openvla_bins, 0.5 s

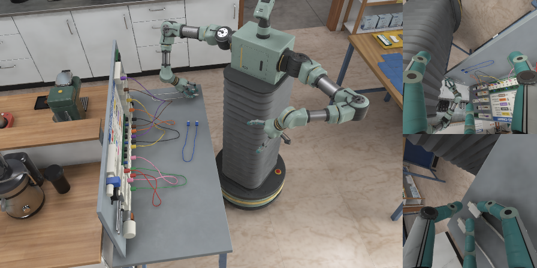R -50 -277 2212, 73 38 57, -67 56 48, 32, tips 0 -24 147, 20 12 147, -21 12 147. L 287 8 1601, -38 32 87, -21 88 -42, 142, tips 0 82 147, 71 -41 147, -71 -41 147. Base. Camera 1491, -4 -67 -74

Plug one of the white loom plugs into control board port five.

128 134 135 128 128 128 57 128 128 128 128 128 128 128 128 128 128 128 128 128 128 128 255 128 128 128 128 128 128 128 128 128 128 128 128
